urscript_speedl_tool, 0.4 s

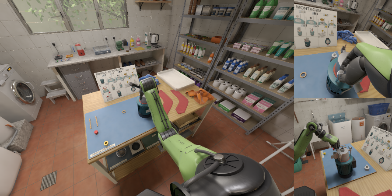R -42 473 542, -28 96 6, 21 0 98, 5, tips 12 33 124, 18 60 125, 6 45 63, -11 43 55. Base. Head -27 42. Camera 727, 0 67 74, 100 0 0

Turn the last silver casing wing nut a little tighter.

speedl(in_tool([0.000, 0.000, 0.000, 0.00, 0.00, 0.00]), a=5)
rq_move(188)
set_thumb([0.005, -0.025, 0.000])
set_index([-0.008, 0.038, -0.003])
set_middle([0.000, -0.001, 0.018])
set_ring([0.003, -0.007, 0.022])
set_base([0.000, 0.000, -0.002])
set_head([0.00, 0.00])
